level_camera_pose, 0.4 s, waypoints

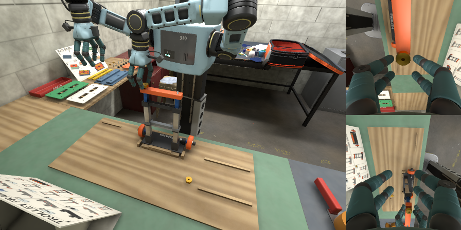R -309 213 656, 1 100 1, 29 -1 96, 40, tips 18 -28 131, 19 28 131, -19 28 131, -19 -28 131. L -122 288 625, -7 100 4, -36 1 -93, 35, tips 19 26 131, 19 -25 131, -19 -25 131, -19 25 131. Base. Camera 652, 1 58 81, 100 -3 0
R423553414501600501529499596040t500500500i500500500m500500500r500500500 L469572406493600504464501407035t500500500i500500500m500500500r500500500 B500500500

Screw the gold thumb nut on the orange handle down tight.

L470572402493600495564500423035
